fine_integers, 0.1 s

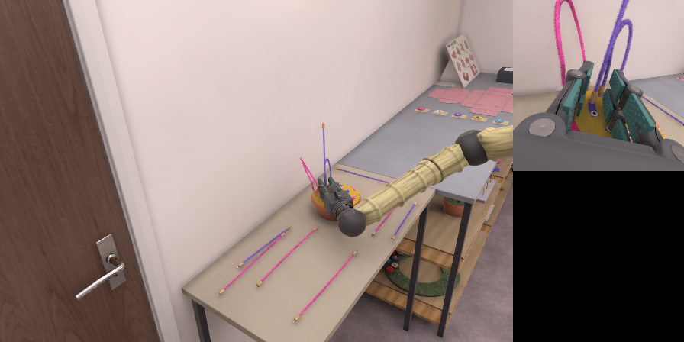R 860 -210 114, 74 -67 -1, -67 -74 0, 26. Base. Camera 282 865 847, 56 -68 -48, -79 -61 -8
86005,-20984,11432,18035,-6954,17902,2611,0,0,0

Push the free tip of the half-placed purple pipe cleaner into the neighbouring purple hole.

85032,-20122,11467,18065,-6962,17877,2607,-3,0,-2
